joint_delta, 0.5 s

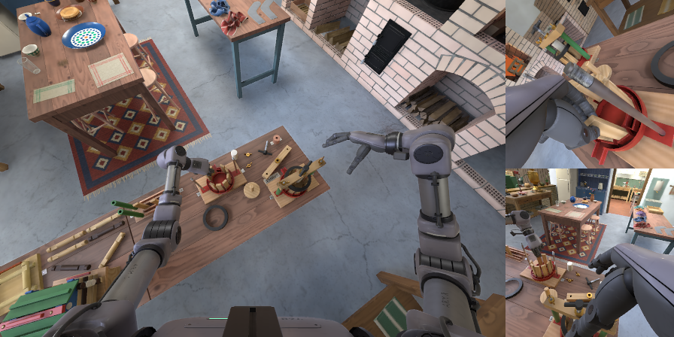R joints 16 47 116 84 -86 9, 461 -291 459, -25 42 -87, 86 52 0, 96, tips 15 -12 123, 26 105 124, 5 106 125, -16 106 122, -40 102 103. L joints 25 9 62 48 -86 -107, 516 245 142, 17 -4 -98, 11 99 -2, 6, tips 15 -37 124, 21 -58 125, 5 -57 125, -12 -43 56, -28 -40 51. Torso joints 694. Base. Head 0 69. Camera 216 0 981, 36 0 -93, 0 -100 0

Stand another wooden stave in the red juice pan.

Rt500500500 L511497461498520479494t502481493i499510497m500508496r500500500l500500501 B500500500
